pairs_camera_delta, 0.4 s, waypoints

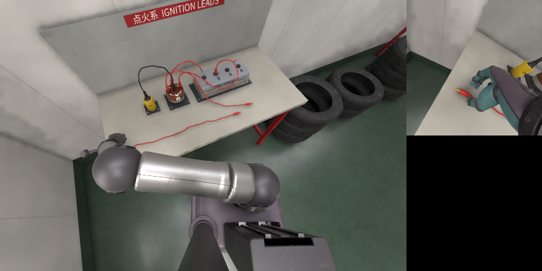R -460 62 840, -15 48 87, -33 -85 41, 28, tips 15 25 124, 24 68 125, 6 68 125, -10 40 66, -21 39 60. Base. Camera 834, 0 -43 -90

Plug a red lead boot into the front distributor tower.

position x=-8 y=+17 z=+28 rotation rx=+0.0 ry=-0.2 rz=-0.1 grip=+1 thumb thumb_x=+0 thumb_y=-1 thumb_z=-1 index index_x=+1 index_y=+0 index_z=+0 middle middle_x=+0 middle_y=+1 middle_z=+0 ring ring_x=+0 ring_y=+0 ring_z=-1 little little_x=+0 little_y=+0 little_z=+0 | base forward=+0 left=+1 turn_left=+0.0
